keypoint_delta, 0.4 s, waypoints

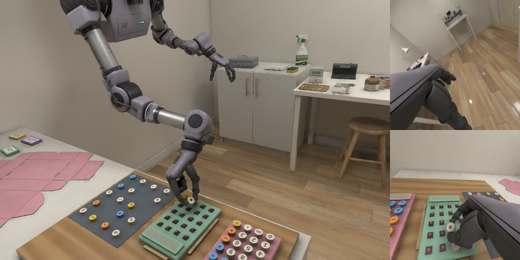R -57 512 639, 25 90 -35, -90 8 -43, 7, tips 15 30 124, 22 62 126, 5 44 69, -11 41 61, -27 38 56. L 112 386 1453, 0 100 0, -92 0 40, 96, tips 15 12 123, 26 -105 124, 5 -106 125, -16 -106 122, -40 -102 103. Base. Camera 588, -3 42 91, 100 8 0

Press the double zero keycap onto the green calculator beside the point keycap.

R493484479473518544490515544t501504499i500495498m500500497r500501498l500501498 B500500500
